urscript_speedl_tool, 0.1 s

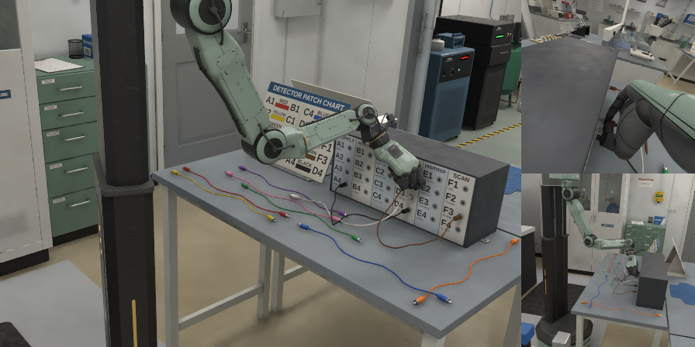R 480 702 1677, 31 93 21, 58 -1 -81, 0, tips 21 41 129, 24 67 132, 8 54 76, -14 52 67. Base. Camera 831, 2 37 93, 100 -4 0

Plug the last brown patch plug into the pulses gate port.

speedl(in_tool([0.008, 0.000, 0.004, 0.00, 0.00, 0.00]), a=5)
rq_move(254)
set_thumb([0.000, 0.000, 0.000])
set_index([0.000, 0.000, 0.000])
set_middle([0.000, 0.000, 0.000])
set_ring([0.000, 0.000, 0.000])
set_base([0.000, 0.000, 0.00])
